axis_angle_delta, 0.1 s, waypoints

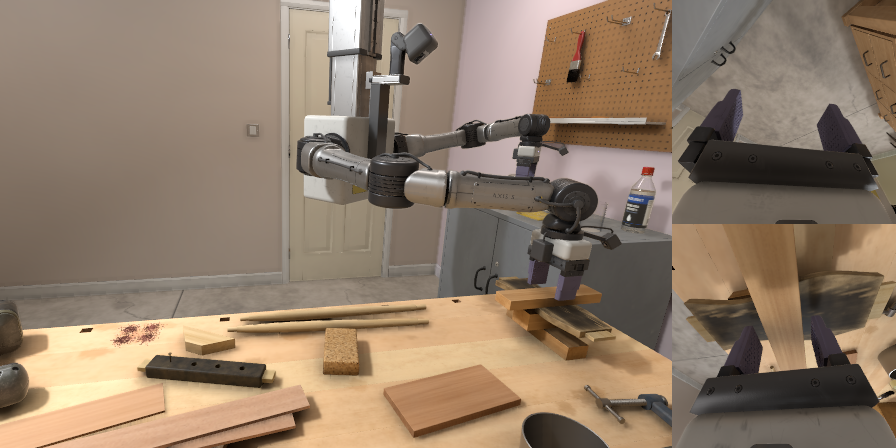R 693 -260 111, 0 0 -100, 78 -63 0, 62. L 491 368 248, 0 0 -100, 0 -100 0, 94. Base. Camera 767 -1054 408, -59 76 -27, 78 62 3

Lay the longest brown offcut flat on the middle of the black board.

right position: -1.8 0.7 5.8; rotation: 0.03 -0.03 -1.00 0.8; gripper: 9.4
left position: 0.0 0.0 0.0
base: 0.0 0.0 0.0
